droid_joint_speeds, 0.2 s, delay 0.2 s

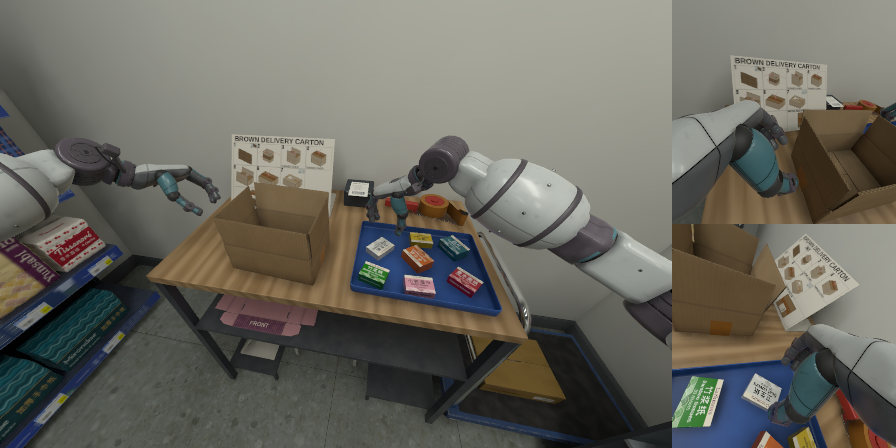R joints 89 50 -54 106 68 -73 11, 754 -185 119, -3 -3 -100, 80 60 -4, 73, tips 21 11 153, 30 105 155, 6 105 154. L joints 108 66 -80 84 123 -51 4, 803 348 181, -16 -62 -77, -97 25 0, 55, tips 22 -21 153, 29 -96 154, 5 -96 154. Torso joints 428. Base. Camera 225 -5 534, 79 -4 -61, -6 -100 0

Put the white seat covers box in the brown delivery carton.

[-0.19, -0.01, -0.05, -0.03, -0.15, 0.17, -0.02, 0.39, 0.000, 0.000, 0.000, 0.000, 0.000, 0.000, 0.000, 0.000, 0.000, -0.01, 0.00, 0.00, 0.00, 0.01, 0.00, -0.01, 0.54, 0.000, 0.000, 0.000, 0.000, 0.000, 0.000, 0.000, 0.000, 0.000, 0.000, 0.000, 0.000, 0.00]
